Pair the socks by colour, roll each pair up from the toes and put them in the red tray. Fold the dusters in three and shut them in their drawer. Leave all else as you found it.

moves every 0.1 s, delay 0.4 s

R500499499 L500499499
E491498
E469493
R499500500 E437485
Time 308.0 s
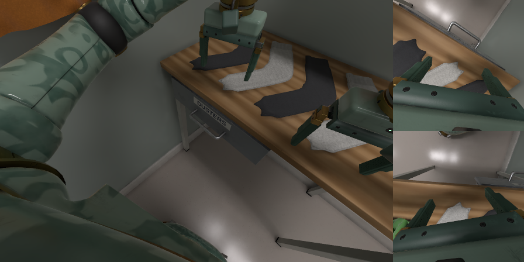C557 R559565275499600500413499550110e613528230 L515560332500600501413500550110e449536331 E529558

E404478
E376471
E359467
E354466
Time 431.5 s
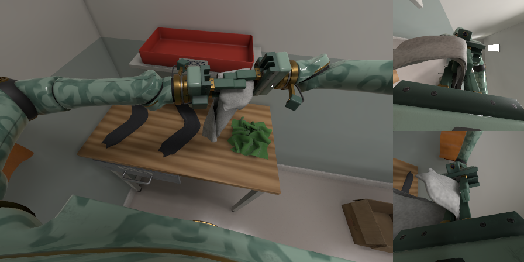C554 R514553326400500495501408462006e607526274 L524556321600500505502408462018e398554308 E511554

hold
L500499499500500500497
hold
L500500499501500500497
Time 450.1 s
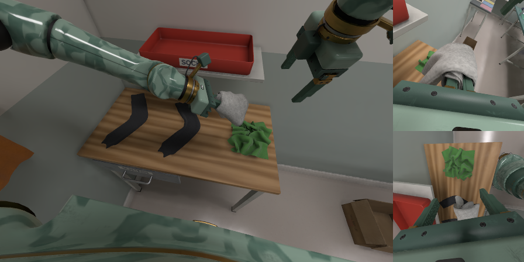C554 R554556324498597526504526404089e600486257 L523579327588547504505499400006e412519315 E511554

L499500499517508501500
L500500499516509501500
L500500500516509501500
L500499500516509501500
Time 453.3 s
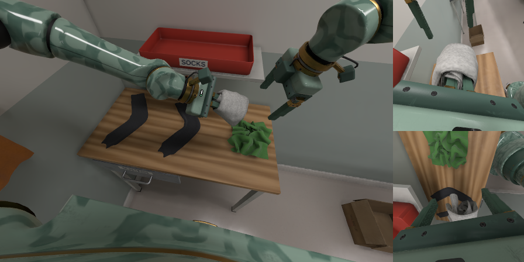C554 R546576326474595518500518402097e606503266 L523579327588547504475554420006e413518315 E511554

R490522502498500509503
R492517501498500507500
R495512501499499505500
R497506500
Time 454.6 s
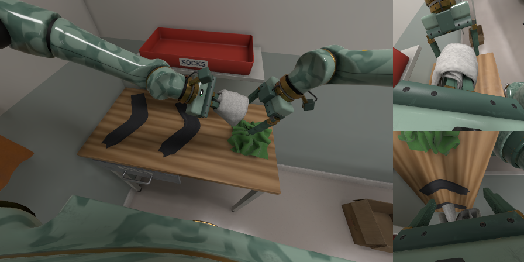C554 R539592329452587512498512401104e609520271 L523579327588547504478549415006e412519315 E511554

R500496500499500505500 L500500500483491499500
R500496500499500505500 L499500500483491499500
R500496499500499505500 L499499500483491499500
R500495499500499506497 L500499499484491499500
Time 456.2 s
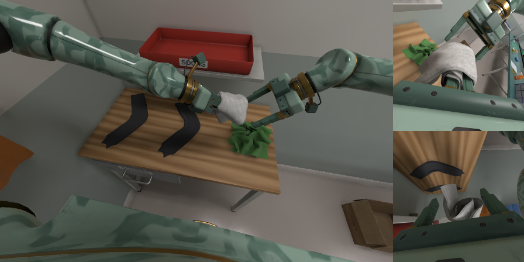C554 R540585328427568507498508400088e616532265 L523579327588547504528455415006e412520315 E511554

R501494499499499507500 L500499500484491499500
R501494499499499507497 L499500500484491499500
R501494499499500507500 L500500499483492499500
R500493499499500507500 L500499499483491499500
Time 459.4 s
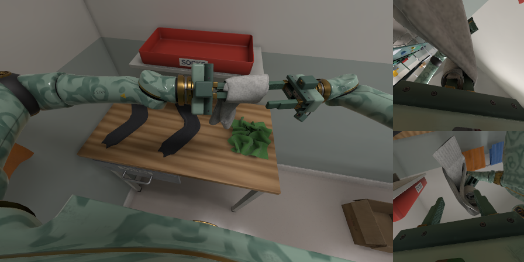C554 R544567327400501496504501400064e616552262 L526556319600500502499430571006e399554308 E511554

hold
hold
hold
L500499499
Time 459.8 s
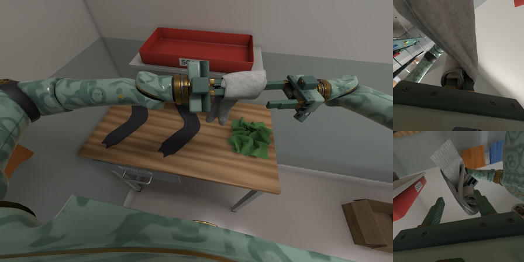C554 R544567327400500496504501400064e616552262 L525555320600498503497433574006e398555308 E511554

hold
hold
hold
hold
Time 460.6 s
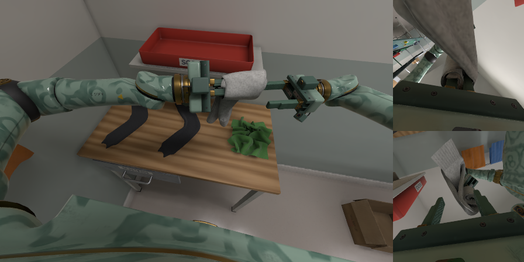C554 R544567327400500496504500400064e616552262 L525555320600498503497433574006e398555308 E511554

hold
hold
hold
hold
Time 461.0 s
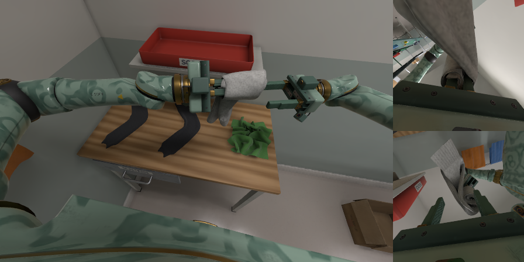C554 R544567327400500496504500400064e616552262 L525555320600498503497433574006e398555308 E511554

hold
hold
hold
hold
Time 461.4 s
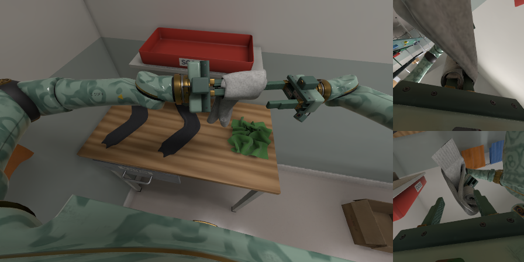C554 R544567327400500496504500400064e616552262 L525555320600498503497433574006e398555308 E511554

L500500501501499500500
L500501503500498501500
L500501503495499500500
L499500501488500500500
L499499499481500499500
L500499499475500499500
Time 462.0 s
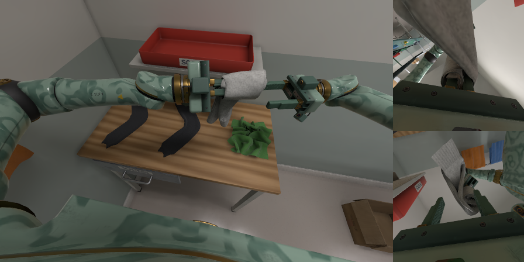C554 R544567327400500496504500400064e616552262 L525555320600498504496432573006e398555308 E511554

L500499500469500498500
L500499500464501498500
L500500499460501498500
L500500499458500498500
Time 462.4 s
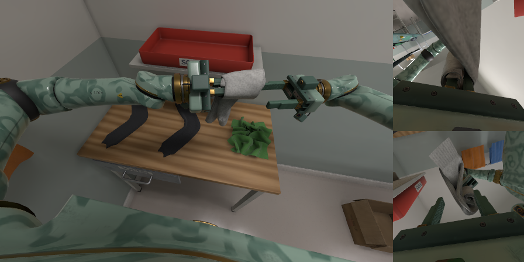C554 R544567327400500496504500400064e616552262 L525555321600499504496449586006e398555308 E511554

L500499499458500498500
L500499500457501497500
L500500500457501497500
L500500500457501498500
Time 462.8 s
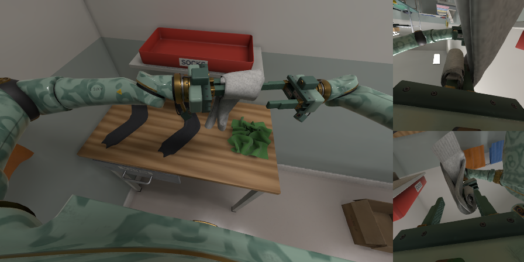C554 R544567327400500496504500400064e616552262 L525555321600499504496501600006e398555308 E511554

L499499499457500498500
L499499499458500498500
L500499499458501497500
L500500500457501497500
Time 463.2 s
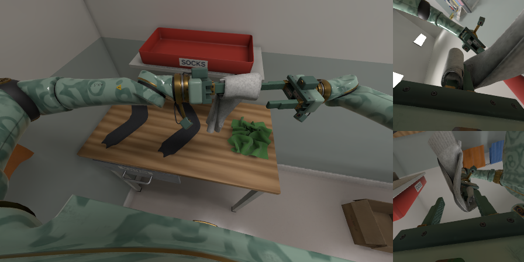C554 R544567327400500496504500400064e616552262 L525555321600499504497560580006e399554308 E511554

L500500500457500498500
L500499500458500498500
L500499499458501497500
L500500500457501497500e500497500
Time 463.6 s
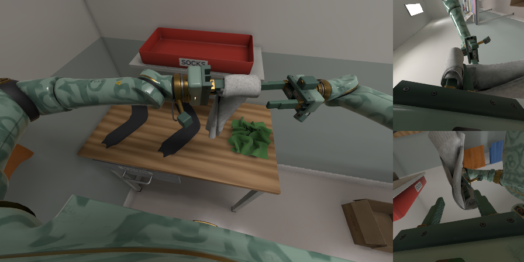C554 R544567327400500496504500400064e616552262 L525555321600498504500596529006e398554308 E511554

L500500500457500498500e500507498
L500499500457501498500e501507497
L499499499457501497500
L499500500457501497500
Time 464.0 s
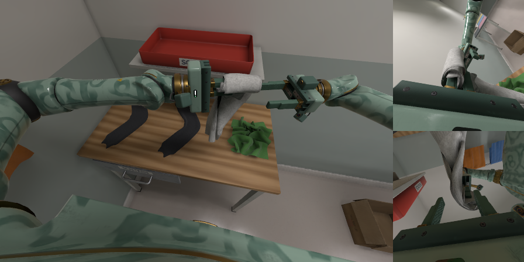C554 R544567327400500496504500400064e616552262 L525555321600498504503594466006e398554308 E511554

L500500500457500498500
L500499500457500498500
L500499500457500498500
L499500499457501497500
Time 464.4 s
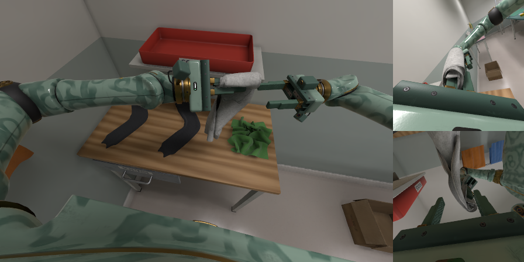C554 R544567327400500496504500400064e616552262 L525555321600498504504555417006e398557307 E511554

L499500499458501497500
L500500500458500498500
L500499500459500498500
L500499499461501498500
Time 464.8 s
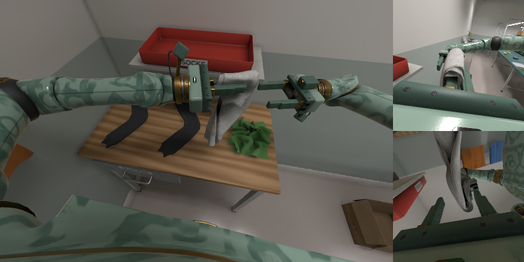C554 R544567327400500496504501400064e616552262 L525555321600499505505495400006e398555308 E511554

L500500499467501498500
L500500500472500498500
L500500500478500499500
L500499499484500499500
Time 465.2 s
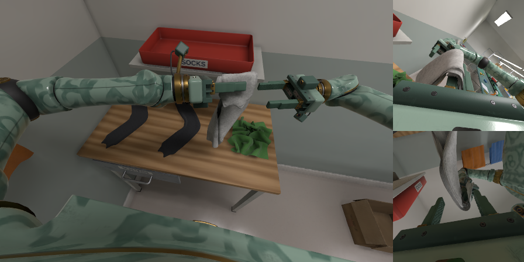C554 R544567327400500496504500400064e616552262 L525555321600499505503438422006e398555308 E511554

L500499499492500500500
L499500500497500500500
hold
hold
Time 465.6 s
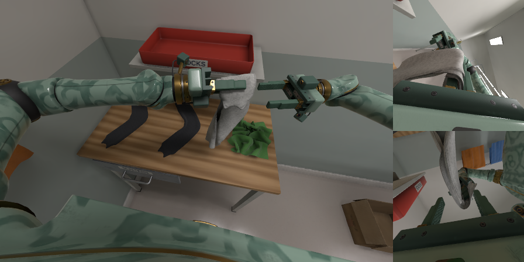C554 R544567327400500496504500400064e616552262 L525555321600499504501413451006e398555308 E511554

L500499499
hold
hold
hold
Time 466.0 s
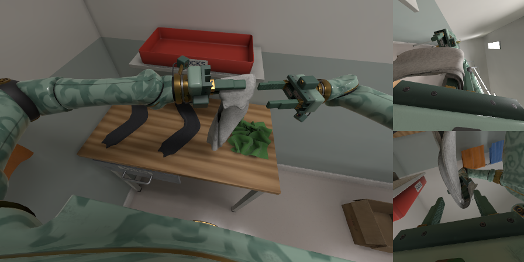C554 R544567327400500496504500400064e616552262 L525555321600499505501410455005e398555308 E511554

hold
hold
hold
hold
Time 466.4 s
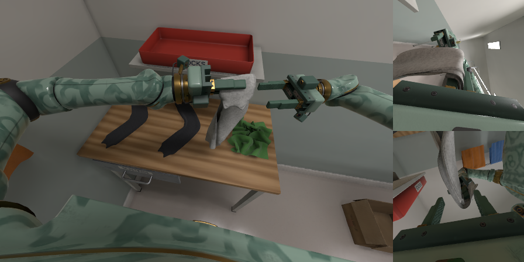C554 R544567327400500496504500400064e616552262 L525555321600499505501411455005e398555308 E511554

hold
hold
hold
hold
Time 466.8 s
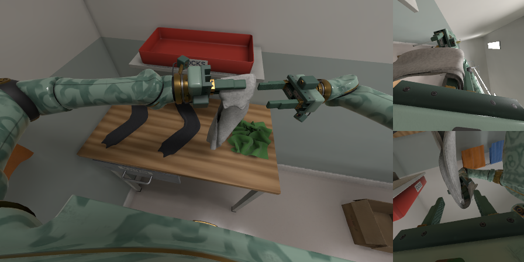C554 R544567327400500496504500400064e616552262 L525555321600499505501411455005e398555308 E511554

hold
hold
hold
hold
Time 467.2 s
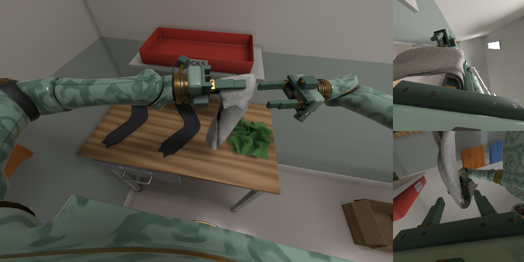C554 R544567327400500496504500400064e616552262 L525555321600499505501411455005e398555308 E511554

hold
R496499499
R491499499500500500497e498497504
R486500499
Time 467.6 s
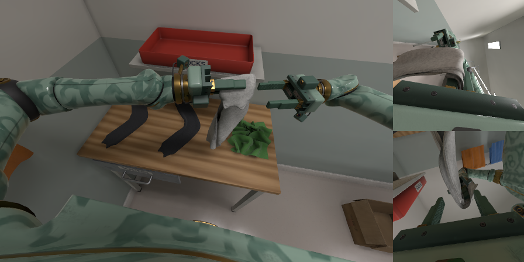C554 R544567327400500496504500400064e616552262 L525555321600499505501411455005e398555308 E511554

R482500498500500499500
R479500498
R479499499
R479499498500500500497
R479499498
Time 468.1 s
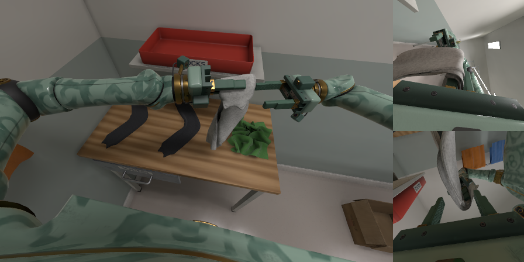C554 R540567327400500496504500400064e615551263 L525555321600499505501411455005e398555308 E511554

R479499498500500499497
R479499499
R479499498500500500497
R481500498500500500500
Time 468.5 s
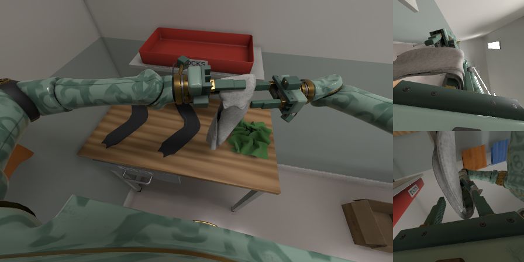C554 R531567327400500495505500400058e613552265 L525555321600499505501411455005e398555308 E511554

R485499499
R489499499
hold
hold
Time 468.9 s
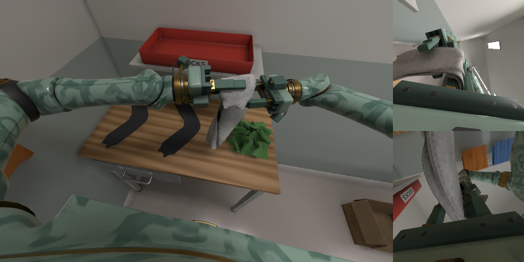C554 R522567326400501495505500400052e611553268 L525555321600499505501411455005e398555308 E511554

R500500500500500500497
hold
hold
R500499499
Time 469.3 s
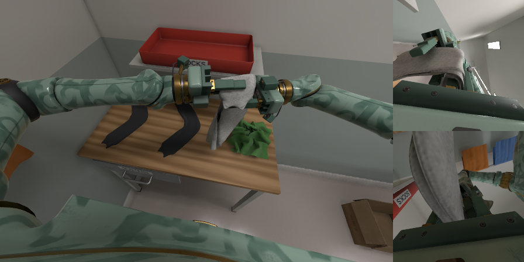C554 R518567326400501495505500400052e610553269 L525555321600499505501411455005e398555308 E511554

hold
hold
hold
hold
R500500500500500500497
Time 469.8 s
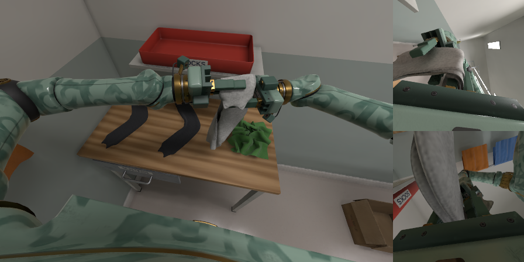C554 R518567326400501495505500400049e609553269 L525555321600499505501411455005e398555308 E511554

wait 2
R500499499500500500497
hold
R500499499500500500497
hold
R500500500500500500497
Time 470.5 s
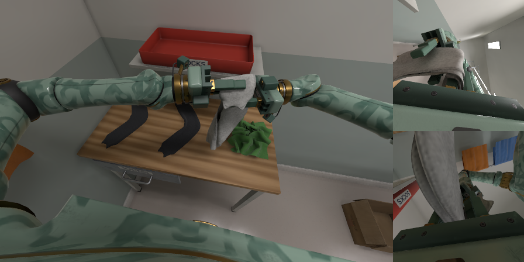C554 R518567326400501495505500400043e609553269 L525555321600499505501411455005e398555308 E511554

hold
R499500499500500500497
hold
R500499499500500500497
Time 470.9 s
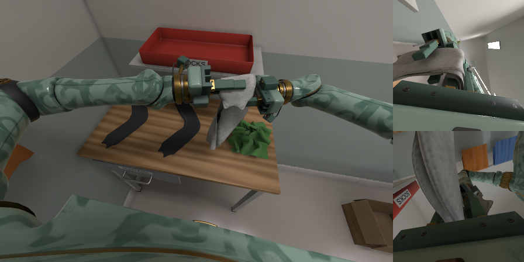C554 R518567326400501495505499400037e609553269 L525555321600499505501411455005e398555308 E511554

hold
R500500500501500500497
R500500500
R500500500500500500497
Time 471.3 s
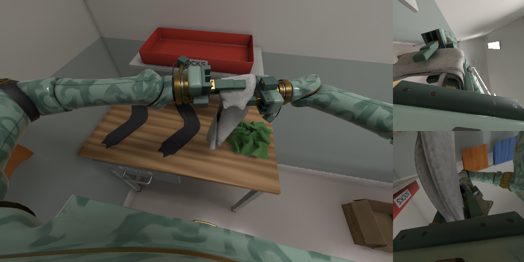C554 R518567326400501495505499400031e609553269 L525555321600499505501411455005e398555308 E511554

R500499499
R500499499500500500497
hold
R500500500500500500497
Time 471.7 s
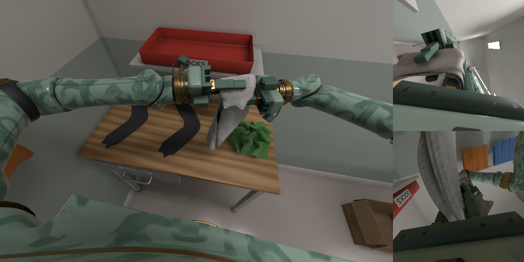C554 R518567326400501495505500400025e609553269 L525555321600499505501411455005e398555308 E511554

hold
R500500499500500500497
R500499499
R500499499500500500497
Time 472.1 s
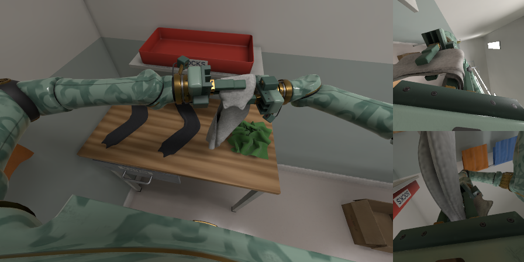C554 R518567326400501495505500400019e609553269 L525555321600499505501411455005e398555308 E511554

hold
R499500500500500500497
hold
R500500499500500500497
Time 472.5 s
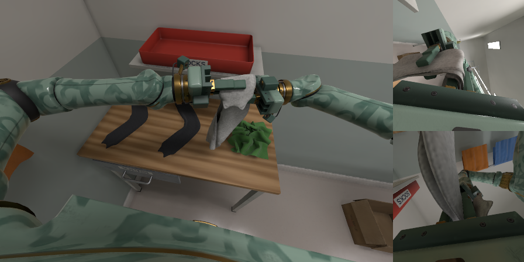C554 R518567326400501495505500400013e609553269 L525555321600499505501411455005e398555308 E511554

R500499499
R500499499500500500497
hold
R500500500
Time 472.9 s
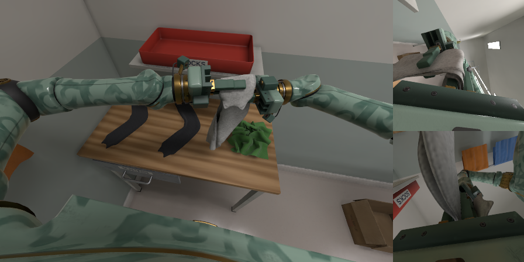C554 R518567326400501495505500400006e609553269 L525555321600499505501411455005e398555308 E511554

hold
hold
R500499499500500500507
hold
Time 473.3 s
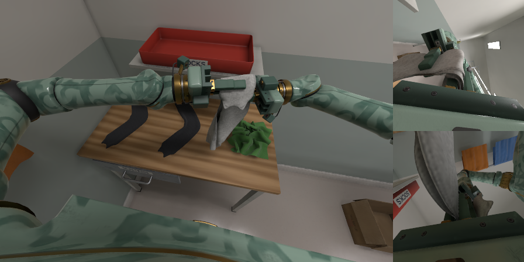C554 R518567326400501495505500400004e609553269 L525555321600499505501411455005e398555308 E511554

hold
hold
hold
hold
hold
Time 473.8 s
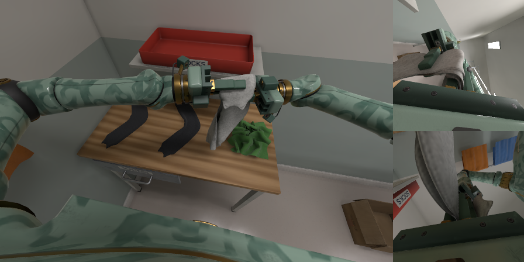C554 R518567326400501495505500400004e609553269 L525555321600499505501411455005e398555308 E511554

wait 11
L500500500500500500523
hold
hold
hold
R503500500501500500500
R506500500
R509499500502500500500
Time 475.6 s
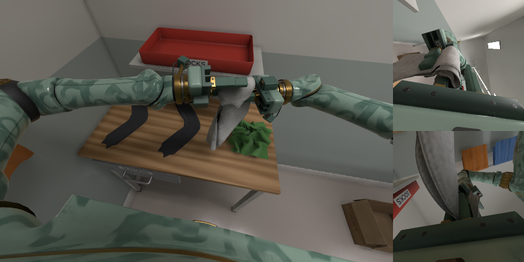C554 R518567326400501495505500400004e609553269 L525555321600499505501411455028e398555308 E511554

R512499500502500500500
R515499500503500500500
R517499500503500500500
R518499501504500500500
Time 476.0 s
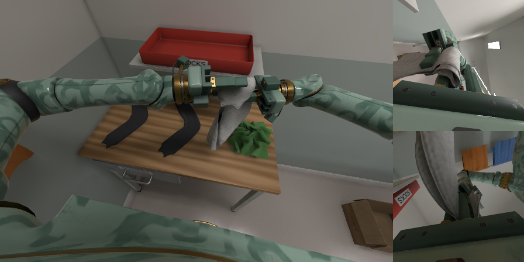C554 R520567326400501495505501400004e610553268 L525555321600499505501411455028e398555308 E511554

R519498501504500500500
R519498501504500500500
R518498501504500500500
R515497501505500501500
